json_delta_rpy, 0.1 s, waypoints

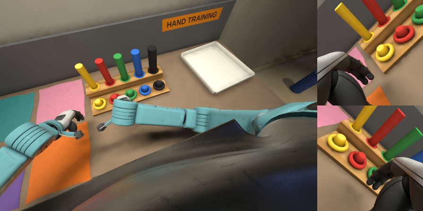R 391 18 903, 0 1 -100, 100 -6 0, 60, tips 15 10 124, 21 84 125, 4 85 125. L 402 222 902, 0 0 -100, -100 6 0, 59, tips 15 -10 125, 21 -84 126, 4 -85 125. Base. Head -22 61. Camera 108 -25 1409, 45 -18 -87, -38 -93 0

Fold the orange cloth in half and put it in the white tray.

{"right": {"position": {"x": 0.6, "y": -0.8, "z": -0.4}, "rotation": {"roll": 0.0, "pitch": -0.1, "yaw": -0.3}, "thumb": {"thumb_x": 0.1, "thumb_y": -0.1, "thumb_z": -0.1}, "index": {"index_x": 0.0, "index_y": -0.5, "index_z": 0.0}, "middle": {"middle_x": -0.1, "middle_y": 0.7, "middle_z": 0.0}}, "left": {"position": {"x": 0.1, "y": -0.2, "z": 0.7}, "thumb": {"thumb_x": 0.2, "thumb_y": 0.4, "thumb_z": 0.0}, "index": {"index_x": 0.0, "index_y": 0.4, "index_z": 0.0}, "middle": {"middle_x": -0.1, "middle_y": 0.2, "middle_z": -0.1}}, "base": {"forward": -6.3, "left": 28.8, "turn_left": 0.0}}
